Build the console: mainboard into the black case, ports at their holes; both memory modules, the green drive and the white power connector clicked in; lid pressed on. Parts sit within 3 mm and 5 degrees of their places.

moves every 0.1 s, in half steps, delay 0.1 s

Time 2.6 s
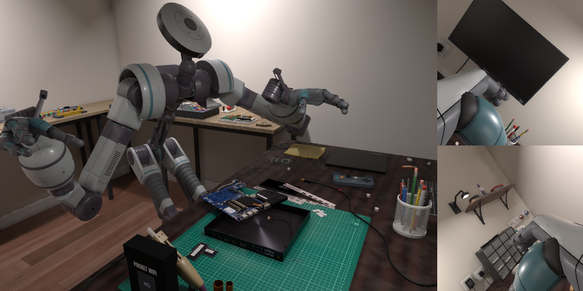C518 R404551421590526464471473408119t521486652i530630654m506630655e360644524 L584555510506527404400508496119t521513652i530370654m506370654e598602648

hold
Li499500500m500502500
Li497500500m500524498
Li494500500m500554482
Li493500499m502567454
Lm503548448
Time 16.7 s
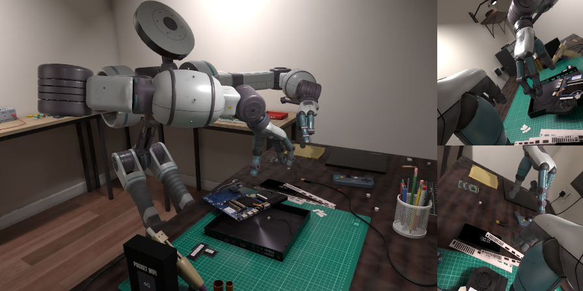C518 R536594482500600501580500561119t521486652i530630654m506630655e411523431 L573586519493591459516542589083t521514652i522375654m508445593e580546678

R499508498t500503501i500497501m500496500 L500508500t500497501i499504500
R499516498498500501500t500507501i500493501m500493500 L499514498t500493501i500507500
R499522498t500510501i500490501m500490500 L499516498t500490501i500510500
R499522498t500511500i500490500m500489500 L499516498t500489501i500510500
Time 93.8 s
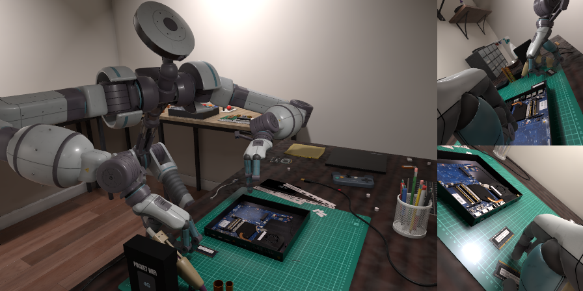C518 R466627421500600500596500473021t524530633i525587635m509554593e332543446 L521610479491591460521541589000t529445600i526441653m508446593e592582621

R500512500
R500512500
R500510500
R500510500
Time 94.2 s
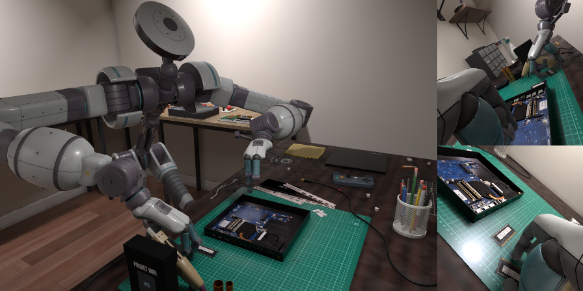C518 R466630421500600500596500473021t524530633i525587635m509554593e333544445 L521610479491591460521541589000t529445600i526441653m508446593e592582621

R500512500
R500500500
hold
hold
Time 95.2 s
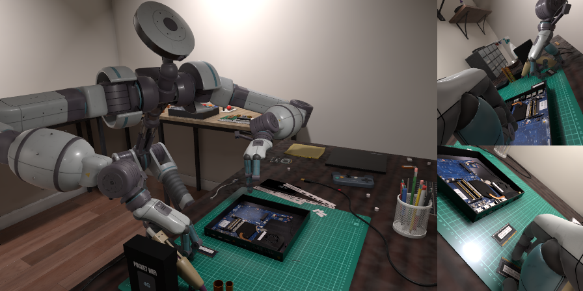C518 R466630421500600500596500473019t524531633i525586635m509554593e333544445 L521610479491591460521541589000t529445600i526441653m508446593e592582621

Ri501495500
Ri501495500
Rt500501500i501495500
Rt500502500i500495500
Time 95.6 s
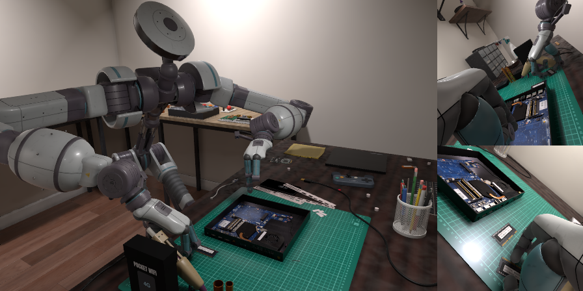C518 R466630421500600500596500473012t524535633i526580635m509554593e333544445 L521610479491591460521541589000t529445600i526441653m508446593e592582621

Rt500500499i500499499m500500499
Rt500502498i500498498m500499496
hold
Rt501504499i501496499m500500496
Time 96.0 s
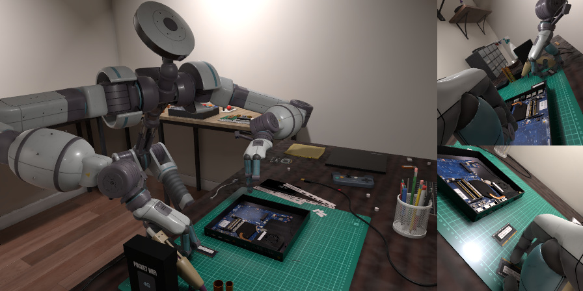C518 R466630421500600500596500473012t524534633i526579635m509554591e333544445 L521610479491591460521541589000t529445600i526441653m508446593e592582621

Rm500500496
Rm500500496
R500502500t500503499m500500496
hold
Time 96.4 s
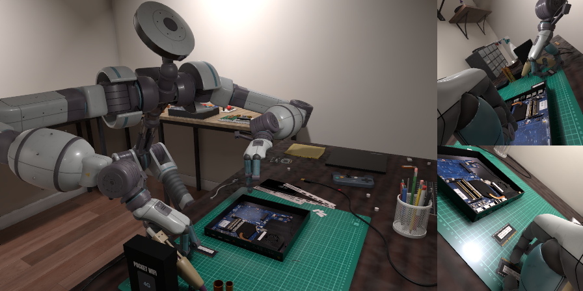C518 R466630421500600500596500473012t524535633i527579635m509554586e333544445 L521610479491591460521541589000t529445600i526441653m508446593e592582621

Rm500500497
Rt500503499i500496499m500501497
hold
Rm500501498
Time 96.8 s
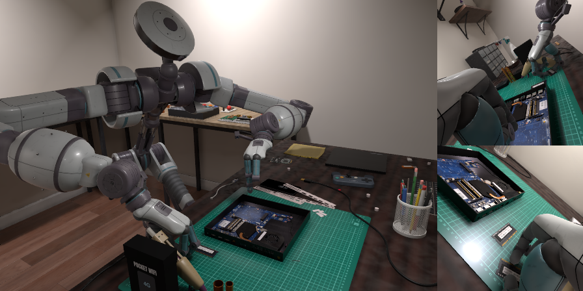C518 R466630421500600500596500473010t524535633i526577635m509555582e333544445 L521610479491591460521541589000t529445600i526441653m508446593e592582621

hold
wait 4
R500494500
R500486500
R505474503500502500500
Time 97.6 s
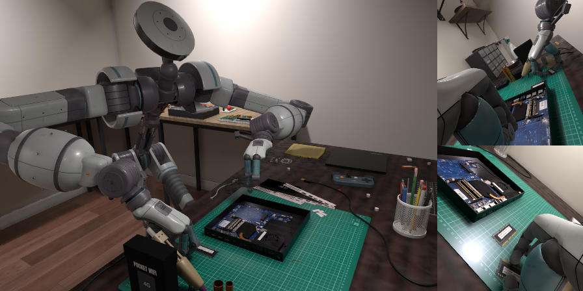C518 R466630421500600500596500473011t524535633i526577635m509555581e333544445 L521611479491591461521541589000t529445600i526441653m508446593e592582621

R513470507500506500500
R531474519500516500500
R548482525501526502500
R559490519501528502500
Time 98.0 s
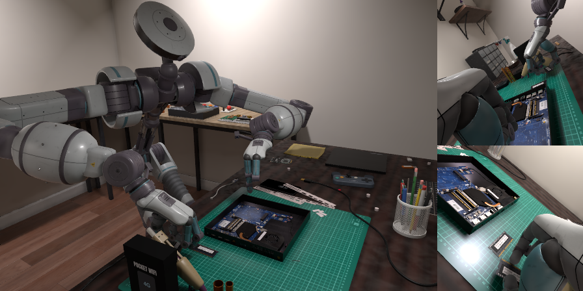C518 R470625424500600500594500466011t524535633i526577635m509555581e334543445 L521610479491591460521541589000t529445600i526441653m508446593e592582621

R565494502500524500500e565490466
R567500485499518498500e571490467
R570502470499514498500e576492467
R571502464500512500500
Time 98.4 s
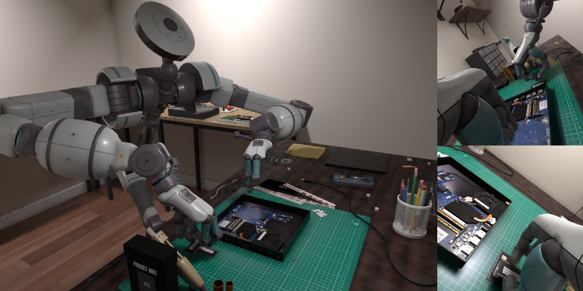C518 R483624423500600501587500452011t524535633i526577635m509555581e346542438 L521610479491591461521540589000t529445600i526441653m508446593e592583621

R571504461500512500500
R570506462500512500500
R570504462499512498500e575498479
R559508468497510500500
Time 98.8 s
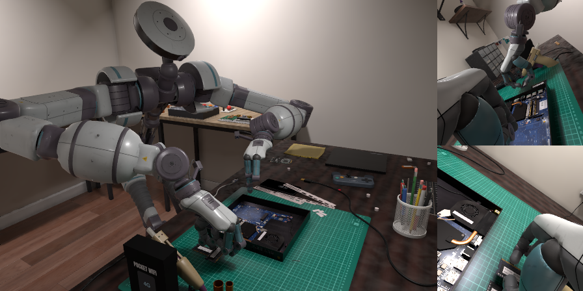C518 R497625415500600501583501444011t524535633i526577635m509555581e362542432 L521611479491591461521540589000t529445600i526441653m508446593e592582621

R545514477497508500500
R524520486
R508524494
R499520498
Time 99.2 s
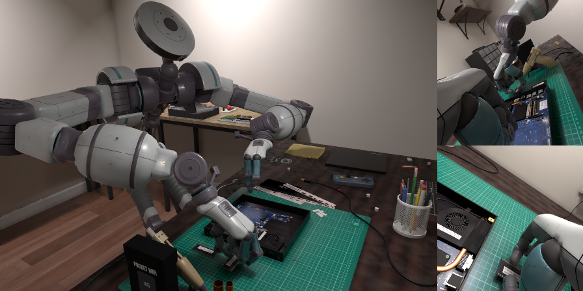C518 R505628411500600501580501440011t524535633i526577635m509555581e373542430 L521610479491591461521541589000t529445600i526441653m508446593e592582621

R498508501
hold
hold
hold
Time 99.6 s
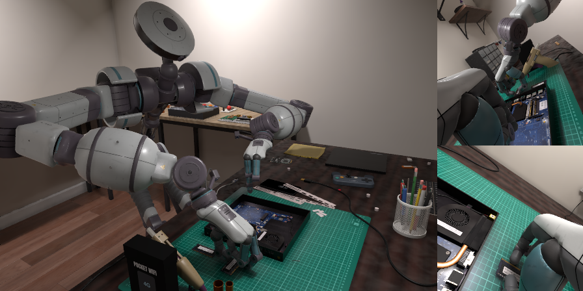C518 R505629411500600500580500441011t524535633i526577635m509555581e373544430 L521610479491591460521541589000t529445600i526441653m508446593e592582621

R500502500
R500506500
R501508502
R501510502
R500500500
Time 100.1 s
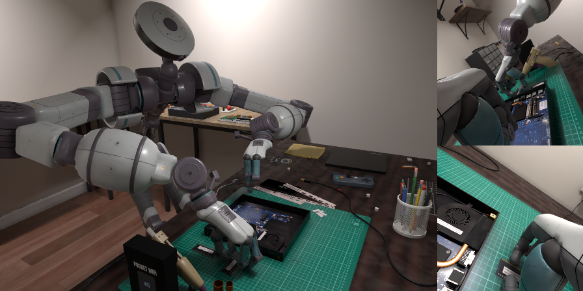C518 R505630411500600500580500440011t524535633i526577635m509555581e373544430 L521610479491591460521541589000t529445600i526441653m508446593e592582621

hold
hold
R500500500
hold
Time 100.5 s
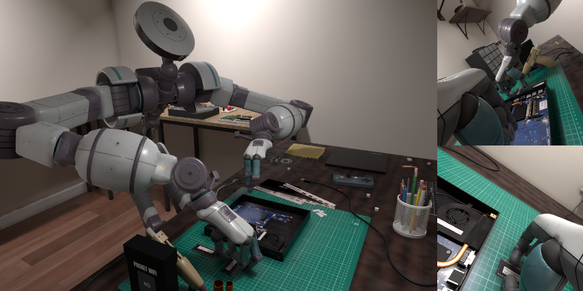C518 R505630411500600500580500441011t524535633i526577635m509555581e373544430 L521611479491591461521541589000t529445600i526441653m508446593e592582621

hold
Ri500497499
Rt500501499i500500499m500500503
Rt500497500i499506500m500499508
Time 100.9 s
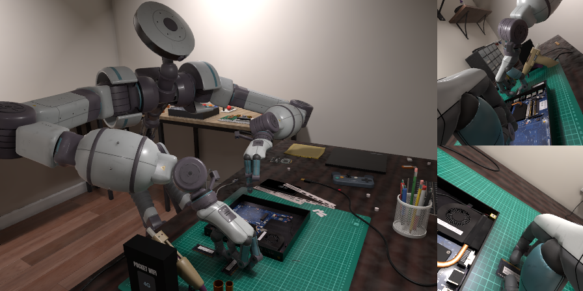C518 R505630411500600500580500441011t524535633i526577635m509555581e373544430 L521610479491591460521541589000t529445600i526441653m508446593e592582621

Rt500494501i499509500m500498510
Rt500493502m500500509
R500498500t500495501
Rt500498499
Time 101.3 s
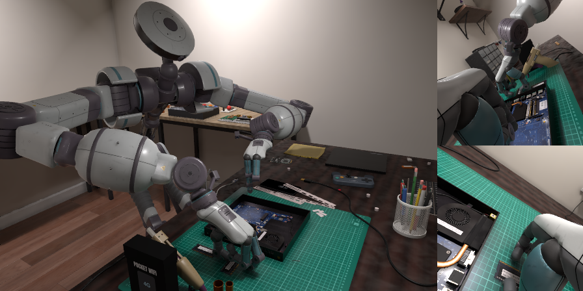C518 R505630411500600500580500441020t524529634i525586635m509554592e373544430 L521610479491591460521541589000t529445600i526441653m508446593e592582621

hold
Rt500501499
hold
Rt500501500
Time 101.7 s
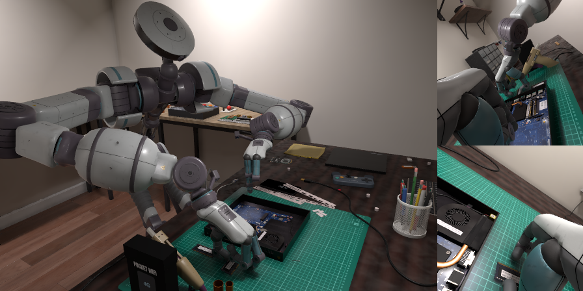C518 R505630411500600500580500441022t524529633i525586635m509555593e373544430 L521610479491591460521541589000t529445600i526441653m508446593e592582621

hold
hold
R500490500
R500476500500496500500
R499458498499484498500
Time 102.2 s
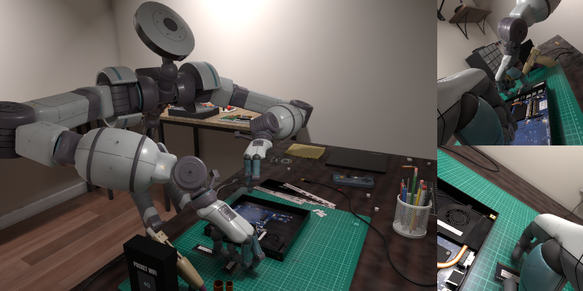C518 R505629411500600500580500441021t524529633i525586635m509555593e373544430 L521611479491591461521541589000t529445600i526441653m508446593e592582621

R495446497500472500500
R495440494500466500500e484468505
R496442495500468500500e484470505
R499462498500478500500e490482503
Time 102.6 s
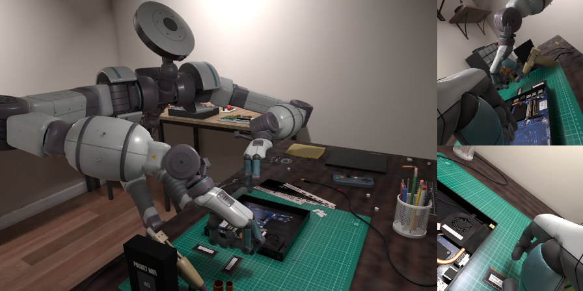C518 R505618411500600500590500457021t524529633i525586635m509555593e369540431 L521610479491591460521541589000t529445600i526441653m508446593e592582621

Re496496501
hold
hold
R500500500
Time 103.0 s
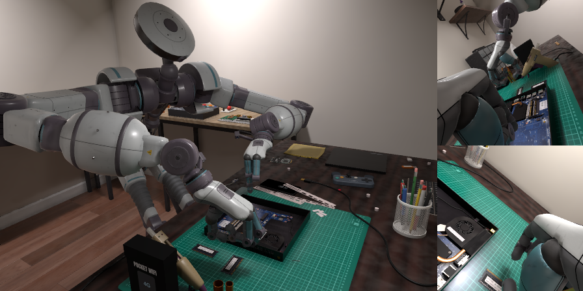C518 R504615410500600500593500463021t524529633i525586635m509555593e368538431 L521610479491591460521541589000t529445600i526441653m508446593e593583621

Rt500500501i499502502
Rt501493510i498510512
Rt501478519i497526518
Rt501466518i497534515
Rt498466508i499527505
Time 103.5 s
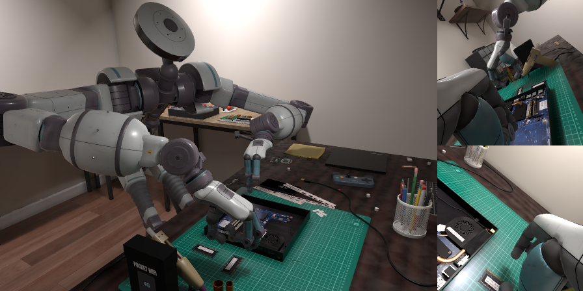C518 R504615410500600500593500463035t525521644i523599648m509555593e368538431 L521610479491591460521541589000t529445600i526441653m508446593e593583621

Rt497479500
Rt497491498i501506498
Rt498496499
hold
